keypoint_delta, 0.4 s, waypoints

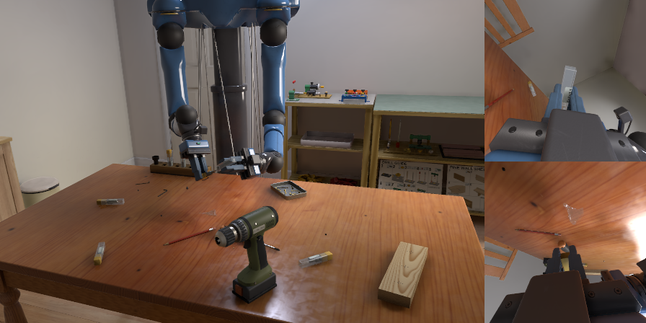R -153 483 1271, 23 82 -52, 71 22 66, 16. L -68 422 1204, -72 -22 -66, -23 -82 52, 16. Base. Camera 1367, -1 32 95, 100 3 0

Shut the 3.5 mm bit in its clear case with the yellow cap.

R500500500511503510488496489 L495504504503514493496488509 B500500500
